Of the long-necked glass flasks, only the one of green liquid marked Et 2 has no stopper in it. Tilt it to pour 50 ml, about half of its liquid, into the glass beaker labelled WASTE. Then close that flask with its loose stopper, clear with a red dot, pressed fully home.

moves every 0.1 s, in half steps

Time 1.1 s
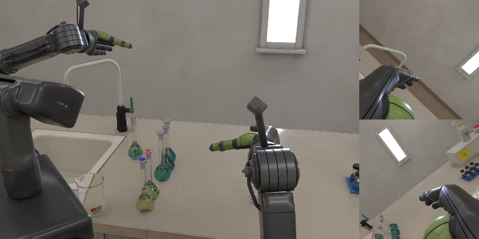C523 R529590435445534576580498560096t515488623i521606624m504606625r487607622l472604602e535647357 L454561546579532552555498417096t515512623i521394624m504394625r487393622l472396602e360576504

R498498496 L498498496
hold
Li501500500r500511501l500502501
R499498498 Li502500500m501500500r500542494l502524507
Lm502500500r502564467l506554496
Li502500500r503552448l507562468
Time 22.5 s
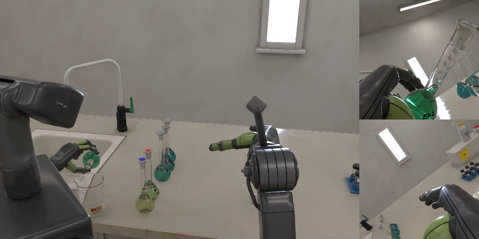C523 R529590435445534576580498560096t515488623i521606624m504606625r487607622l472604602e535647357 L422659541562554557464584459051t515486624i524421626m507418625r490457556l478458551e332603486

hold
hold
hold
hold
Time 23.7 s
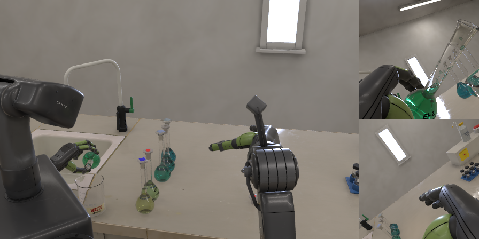C523 R529590435445534576580498560096t515488623i521606624m504606625r487607622l472604602e535647357 L422659541562554557464584459051t515486624i524421626m507418625r490457556l478458551e332603486

hold
hold
hold
hold
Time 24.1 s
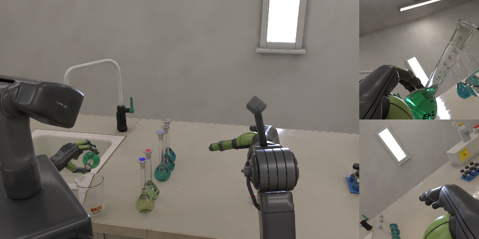C523 R529590435445534576580498560096t515488623i521606624m504606625r487607622l472604602e535647357 L422659541562554557464584459051t515486624i524421626m507418625r490457556l478458551e332603486

hold
hold
hold
hold
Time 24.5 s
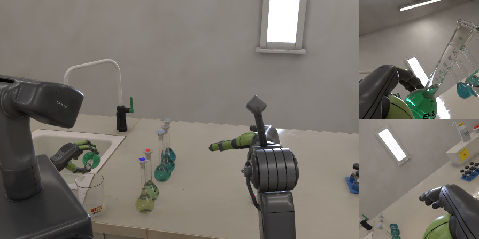C523 R529590435445534576580498560096t515488623i521606624m504606625r487607622l472604602e535647357 L422659541562554557464584459051t515486624i524421626m507418625r490457556l478458551e332603486

hold
hold
hold
hold
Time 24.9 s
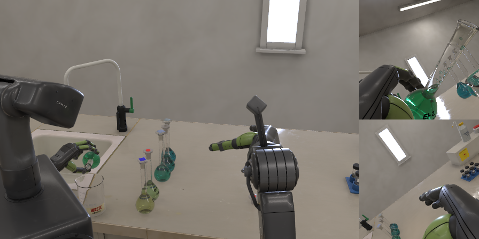C523 R529590435445534576580498560096t515488623i521606624m504606625r487607622l472604602e535647357 L422659541562554557464584459051t515486624i524421626m507418625r490457556l478458551e332603486

hold
hold
hold
hold
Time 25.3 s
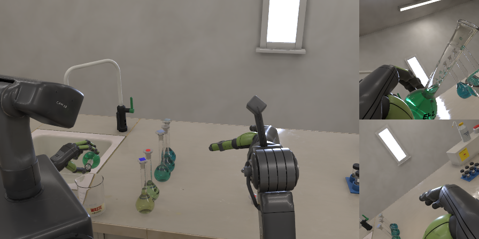C523 R529590435445534576580498560096t515488623i521606624m504606625r487607622l472604602e535647357 L422659541562554557464584459051t515486624i524421626m507418625r490457556l478458551e332603486

hold
hold
hold
L500490504509500500500
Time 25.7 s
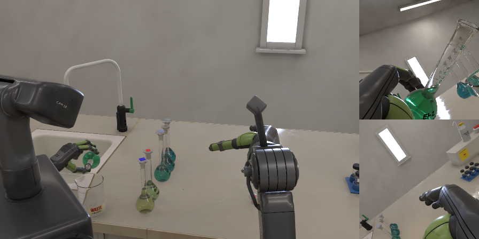C523 R529590435445534576580498560096t515488623i521606624m504606625r487607622l472604602e535647357 L422659541562554557464584459051t515486624i524421626m507418625r490457556l478458551e332603486

L501484511517498503500
L500484509520498504500
L500484504521500503500
L501484502519500502500
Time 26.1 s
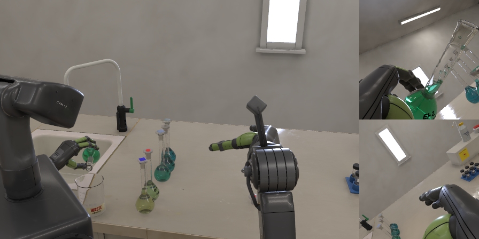C523 R529590435445534576580498560096t515488623i521606624m504606625r487607622l472604602e535647357 L422656544561546565462588472051t515486624i524421626m507418625r490457556l478458551e332604487

L503486501514500502500
L500490500510500502500
L499492498507500501500
hold
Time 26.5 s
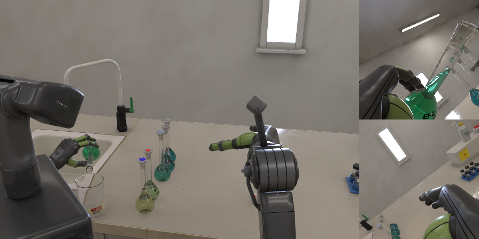C523 R529590435445534576580498560096t515488623i521606624m504606625r487607622l472604602e535647357 L422654544560542568461590478051t515486624i524421626m507418625r490457556l478458551e332605488

L501494497504500500500
hold
L501496497503500501500
L499494498504500503500
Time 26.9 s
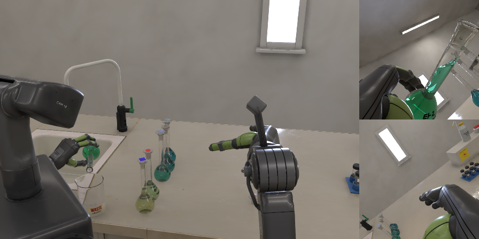C523 R529590435445534576580498560096t515488623i521606624m504606625r487607622l472604602e535647357 L422654544560541569461590481051t515486624i524421626m507418625r490457556l478458551e332605488

L499494498504500500500
L501494497504500500500
L502496499
L502496499503500501500
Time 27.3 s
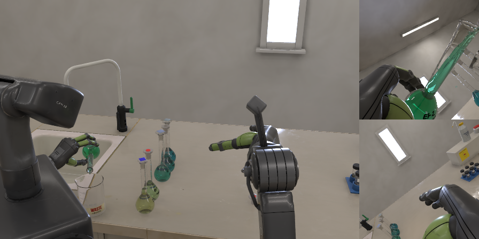C523 R529590435445534576580498560096t515488623i521606624m504606625r487607622l472604602e535647357 L422653545560539570461590483051t515486624i524421626m507418625r490457556l478458551e333605488

L501494497504500500500
hold
L499496498503500501500
L499494498504500503500
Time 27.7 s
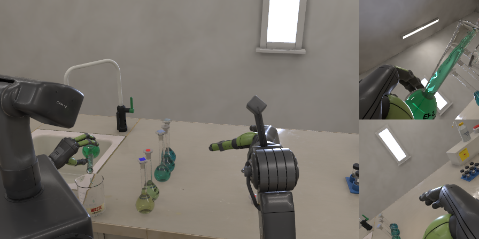C523 R529590435445534576580498560096t515488623i521606624m504606625r487607622l472604602e535647357 L421653545559538571460591485051t515486624i524421626m507418625r490457556l478458551e333605488

L501494497505500502500
L501494497
L501496497503500501500
L499496498
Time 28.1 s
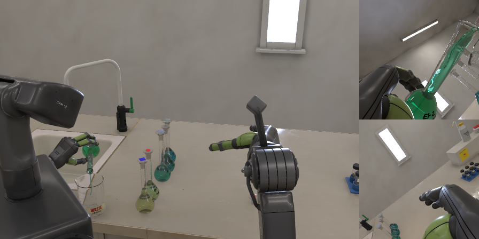C523 R529590435445534576580498560096t515488623i521606624m504606625r487607622l472604602e535647357 L422652544559536572459590488051t515486624i524421626m507418625r490457556l478458551e332605488

hold
hold
hold
hold
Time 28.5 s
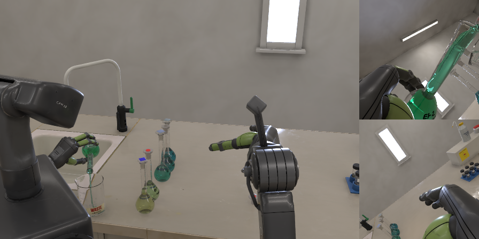C523 R529590435445534576580498560096t515488623i521606624m504606625r487607622l472604602e535647357 L421652545559536572459590488051t515486624i524421626m507418625r490457556l478458551e332605488

hold
hold
hold
L501496497502500499500
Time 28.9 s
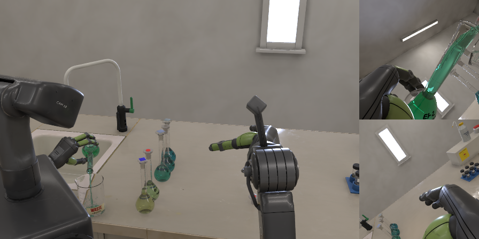C523 R529590435445534576580498560096t515488623i521606624m504606625r487607622l472604602e535647357 L421652545559536572459590488051t515486624i524421626m507418625r490457556l478458551e332605488

L501494497504500500500
hold
hold
L501498497
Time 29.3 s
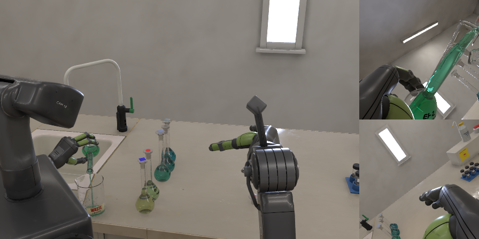C523 R529590435445534576580498560096t515488623i521606624m504606625r487607622l472604602e535647357 L421652545559535573459591490051t515486624i524421626m507418625r490457556l478458551e333605488

hold
hold
hold
hold
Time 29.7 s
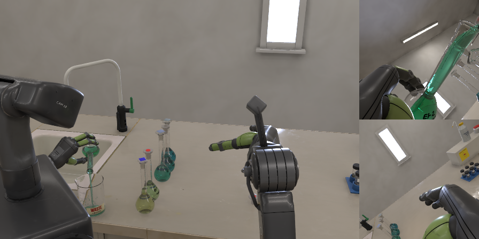C523 R529590435445534576580498560096t515488623i521606624m504606625r487607622l472604602e535647357 L421652545559535573459591490051t515486624i524421626m507418625r490457556l478458551e333605488

hold
hold
L501498497
hold
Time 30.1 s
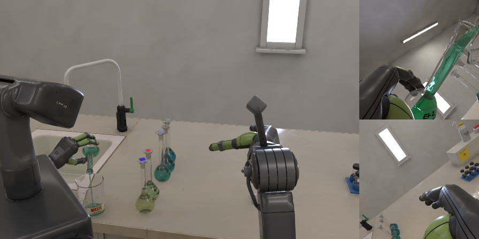C523 R529590435445534576580498560096t515488623i521606624m504606625r487607622l472604602e535647357 L422652544559535573459591490051t515486624i524421626m507418625r490457556l478458551e333605488

hold
hold
hold
hold
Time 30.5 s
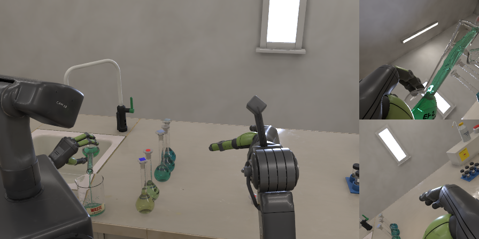C523 R529590435445534576580498560096t515488623i521606624m504606625r487607622l472604602e535647357 L422652544559535573459591490051t515486624i524421626m507418625r490457556l478458551e333605488

hold
hold
hold
hold
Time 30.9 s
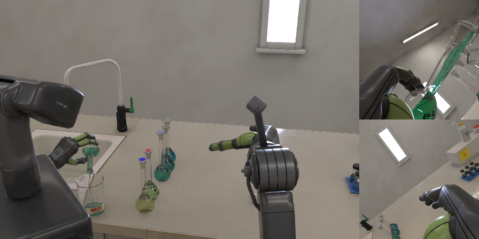C523 R529590435445534576580498560096t515488623i521606624m504606625r487607622l472604602e535647357 L422652544559535573459591490051t515486624i524421626m507418625r490457556l478458551e333605488

hold
hold
hold
hold
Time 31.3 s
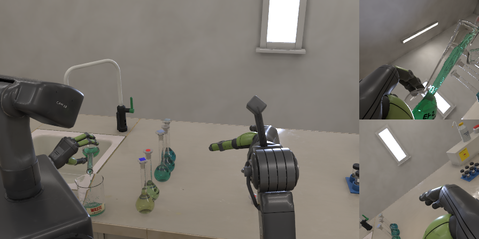C523 R529590435445534576580498560096t515488623i521606624m504606625r487607622l472604602e535647357 L422652544559535573459591490051t515486624i524421626m507418625r490457556l478458551e333605488

hold
hold
L501504497490500498500
L500512496478500495500
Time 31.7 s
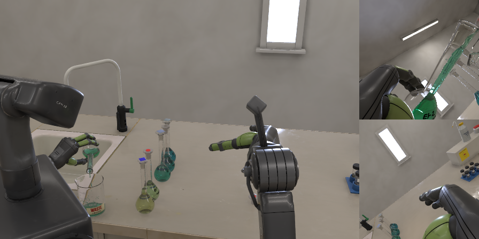C523 R529590435445534576580498560096t515488623i521606624m504606625r487607622l472604602e535647357 L422652544559537572460591487051t515486624i524421626m507418625r490457556l478458551e333605488

L500516496473500495500
L502516495473500495500
L503514492473500495500
L501514493476500496500
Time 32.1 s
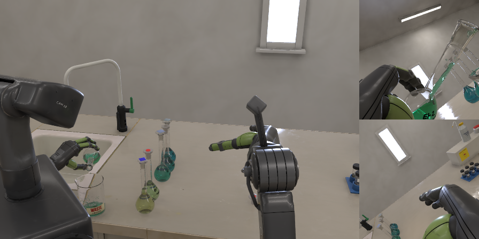C523 R529590435445534576580498560096t515488623i521606624m504606625r487607622l472604602e535647357 L422657543561548563463588468051t515486624i524421626m507418625r490457556l478458551e333604488

L501508493486500498500
L500502496493500499500
L501502497495500498500
L501502497493500499500
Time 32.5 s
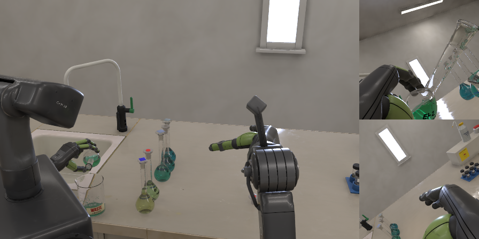C523 R529590435445534576580498560096t515488623i521606624m504606625r487607622l472604602e535647357 L422659542562553558465585461051t515486624i524421626m507418625r490457556l478458551e333603488

hold
L500498496
hold
hold
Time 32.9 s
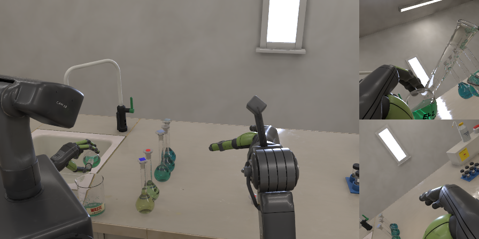C523 R529590435445534576580498560096t515488623i521606624m504606625r487607622l472604602e535647357 L422659542562554557465584459051t515486624i524421626m507418625r490457556l478458551e333603487

hold
hold
hold
L503488501495498498500
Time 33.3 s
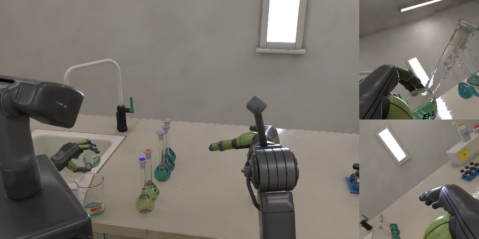C523 R529590435445534576580498560096t515488623i521606624m504606625r487607622l472604602e535647357 L422659542562554557465584459051t515486624i524421626m507418625r490457556l478458551e333603487

L507478506490496494500
L515468513485492492500
L524464522480490490500
L537472536474490488500
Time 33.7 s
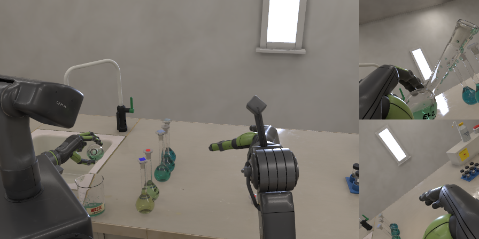C523 R529590435445534576580498560096t515488623i521606624m504606625r487607622l472604602e535647357 L426653546563557553473580446051t515486624i524421626m507418625r490457556l478458551e332602486

L548484550471488485500
L554502558471486485500
L553516559471486485500
L548524559469486486500
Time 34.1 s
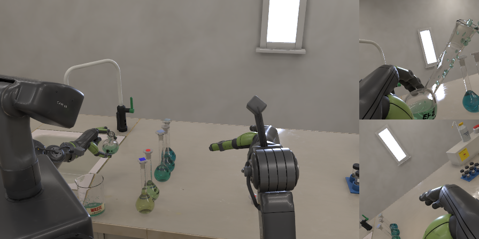C523 R529590435445534576580498559096t515488623i521606624m504606625r487607622l472604602e535647357 L436654557564561547486569429051t515486624i524421626m507418625r490457556l478458551e339607498

L542526555472486487500
L538526553472486487500
L535526550471486485500
L529524548471486485500
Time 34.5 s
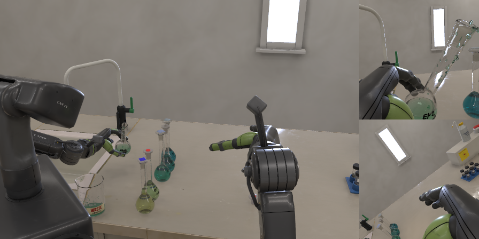C523 R529590435445534576580498559096t515488623i521606624m504606625r487607622l472604602e535647357 L446662571567563538502549413051t515486624i524421626m507418625r490457556l478458551e348613509

L526522545472486487500
L522518542472486487500
L518518538474488488500
L514514533477490489500
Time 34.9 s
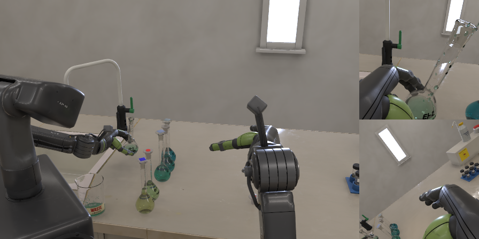C523 R530590435445534576580498559096t515488623i521606624m504606625r487607622l472604602e535647357 L451667580570564531515529406051t515486624i524421626m507418625r490457556l478458551e355616515

L509512529480490490500
L507510523482490491500
L505510520483492493500
L504508518485494492500
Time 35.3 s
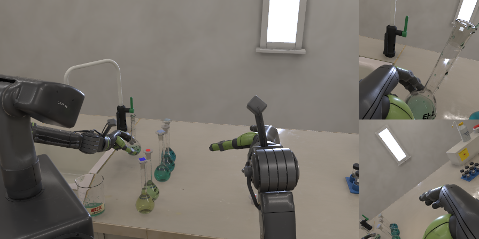C523 R529590435445534576580498560096t515488623i521606624m504606625r487607622l472604602e535647357 L452670586573563526523514404051t515486624i524421626m507418625r490457556l478458551e359618518

L503508516488494493500
L502510514488494494500
L502512513489494496500
L500512509491496495500
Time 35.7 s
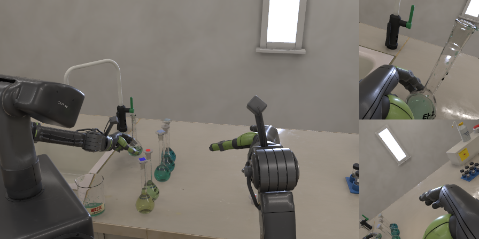C523 R529590435445534576580498559096t515488623i521606624m504606625r487607622l472604602e535647357 L453672589575562524527506404051t515486624i524421626m507418625r490457556l478458551e361620519

L499514507492496497500
L497516504495496498500
L498514501496498497500
L499510498
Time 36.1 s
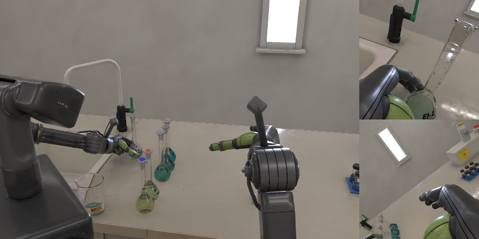C523 R529590435445534576580498560096t515488623i521606624m504606625r487607622l472604602e535647357 L453677591576561523529500404051t515486624i524421626m507418625r490457556l478458551e363621520

L499506498
L499502498
hold
hold
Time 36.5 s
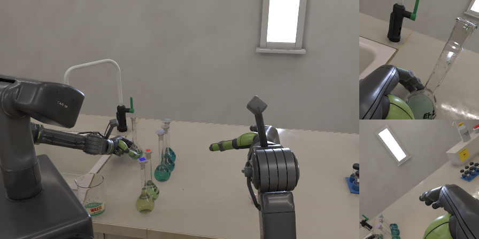C523 R529590435445534576580498559096t515488623i521606624m504606625r487607622l472604602e535647357 L453677591576561523529500404051t516486624i524421626m507418625r490457556l478458551e363621520

hold
Lt500488498i499506499m500506499
Lt499500500i500501500m500500501
Lt500502500i500498500m500498500
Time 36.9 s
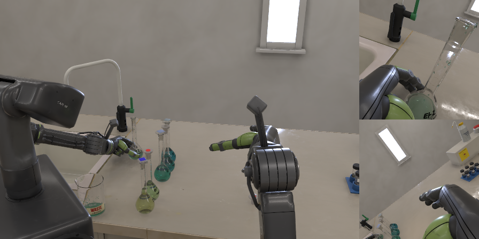C523 R529590435445534576580498560096t515488623i521606624m504606625r487607622l472604602e535647357 L453677591576561523529500404053t516487624i524420625m507418625r490457556l478458551e363621520

Lt500504500i500496500m500496500
Lt499510500i500489500m500489500r500501502l500501501
Lt499513500i500487500m500489500r500503503l500501503
Lt499508500i500492500m500494500r500502506
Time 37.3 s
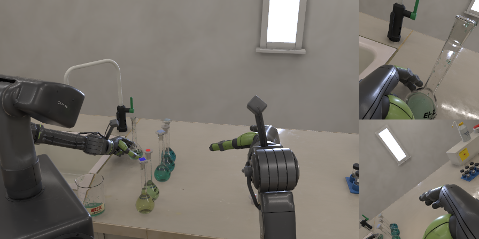C523 R529590435445534576580498560096t515488623i521606624m504606625r487607622l472604602e535647357 L453678591576561523529500404076t515498625i524408626m507407626r490459558l478459553e363621521

Lr500501504l501501506
L490492494r500500503l501500503
L477486489r500500502l500500503
L464470480r500500502l500500502
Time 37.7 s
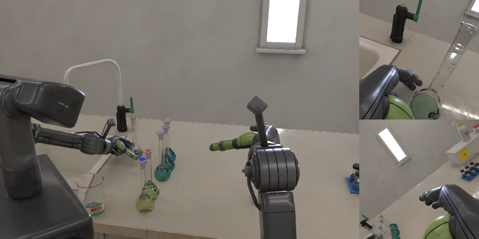C523 R530590435445534576580498560096t515488623i521606624m504606625r487607622l472604602e535647357 L450676589576561523529500404077t515499624i524407626m507407626r490459562l478460557e361620519

L454450469500502500500r500500502
L454430460501504502500r500500502
L463416451r500500502
L480408443502506504500r500500502l500501501
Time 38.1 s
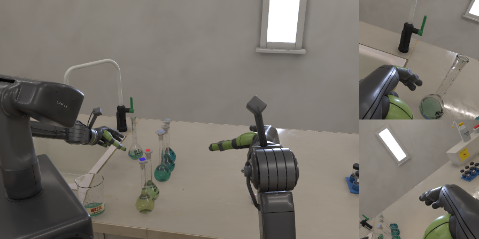C523 R529590435445534576580498560096t515488623i521606624m504606625r487607622l472604602e535647357 L441661580575562522527501404077t515499624i524407626m507407626r490460565l478460559e350612511

L496408440503510505500
L515410438505512506500l501501501
L531416439505514506500
L547422440504518509500e504502505
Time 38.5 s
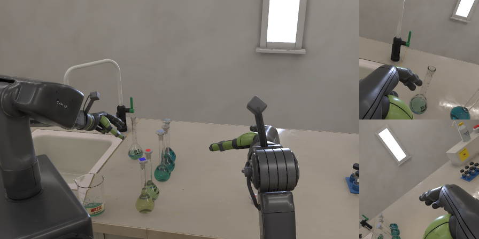C523 R529590435445534576580498560096t515488623i521606624m504606625r487607622l472604602e535647357 L444644568574565518519505402077t515499624i524407626m507407626r490460566l479461560e344607505

L561430442505522511500
L574438442508524512500
L582448445509526514500
L589454449511528515500
